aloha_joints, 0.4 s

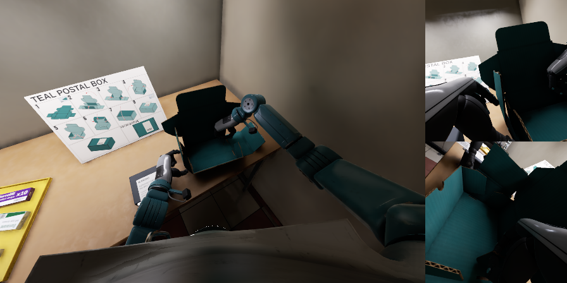R joints 47 18 -39 73 62 -76 -52, 520 -99 885, 2 -6 -100, 18 98 -5, 0, tips 18 36 106, 20 49 107, 7 45 63. L joints -21 3 -23 127 -33 -35 60, 397 90 923, 55 -40 -74, -83 -37 -42, 46, tips 14 -2 125, 18 -83 128, 6 -44 74. Torso joints 368. Base. Head -6 54. Camera 121 -7 1415, 59 -6 -81, -10 -99 0
[-0.363, 0.049, -0.409, 2.212, -0.573, -0.608, 1.054, 0.48, 0.014, -0.002, 0.125, 0.018, -0.083, 0.128, 0.006, -0.044, 0.074, 0.813, 0.309, -0.678, 1.277, 1.089, -1.328, -0.913, 0.00, 0.018, 0.036, 0.106, 0.020, 0.049, 0.107, 0.007, 0.045, 0.063, 0.368, 0.000, 0.000, 0.000, -0.101, 0.941]

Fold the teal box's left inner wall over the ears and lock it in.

[-0.391, -0.020, -0.419, 2.179, -0.724, -0.562, 1.120, 0.48, 0.014, -0.003, 0.124, 0.018, -0.083, 0.128, 0.006, -0.044, 0.074, 0.807, 0.312, -0.681, 1.283, 1.084, -1.322, -0.914, 0.00, 0.021, 0.056, 0.093, 0.024, 0.032, 0.092, 0.007, 0.045, 0.063, 0.369, 0.000, 0.000, 0.000, -0.101, 0.941]
